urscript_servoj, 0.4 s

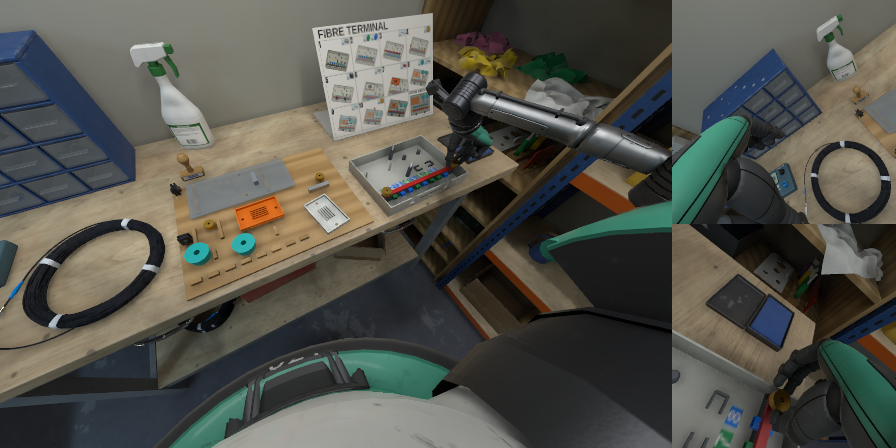R joints 63 71 -67 93 45 -94 105, 479 -501 956, 0 1 -100, 12 -99 -1, 22, tips 11 27 124, 24 66 124, 6 64 125, -10 41 60, -22 40 54. L joints 94 86 -41 117 89 -105 37, 362 378 1301, 0 -1 -100, -99 -16 0, 96, tips 15 12 123, 21 -106 124, 4 -106 125, -13 -107 122, -28 -104 102. Torso joints 318. Base. Head -18 52. Camera 96 -22 1363, 54 -19 -82, -30 -95 2
servoj([1.0965, 1.2415, -1.1721, 1.6275, 0.7830, -1.6355, 1.8254]) # right
rq_move(195) # right
set_thumb([0.011, 0.027, 0.124]) # right
set_index([0.024, 0.066, 0.124]) # right
set_middle([0.006, 0.064, 0.125]) # right
set_ring([-0.010, 0.041, 0.060]) # right
set_little([-0.022, 0.040, 0.054]) # right
servoj([1.6431, 1.4996, -0.7194, 2.0342, 1.5523, -1.8395, 0.6388]) # left
rq_move(0) # left
set_thumb([0.015, 0.012, 0.123]) # left
set_index([0.021, -0.106, 0.124]) # left
set_middle([0.004, -0.106, 0.125]) # left
set_ring([-0.013, -0.107, 0.122]) # left
set_little([-0.028, -0.104, 0.102]) # left
set_torso([0.318])
set_base([0.000, 0.000, 0.0000])
set_head([-0.3074, 0.9065])

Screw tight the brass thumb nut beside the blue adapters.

servoj([0.9994, 1.5180, -1.1697, 1.7901, 0.9145, -0.9998, 1.1277]) # right
rq_move(172) # right
set_thumb([0.013, 0.023, 0.124]) # right
set_index([0.024, 0.070, 0.125]) # right
set_middle([0.006, 0.068, 0.125]) # right
set_ring([-0.010, 0.041, 0.061]) # right
set_little([-0.021, 0.040, 0.055]) # right
servoj([1.6423, 1.4992, -0.7201, 2.0332, 1.5513, -1.8390, 0.6383]) # left
set_base([0.000, 0.000, -0.0001])
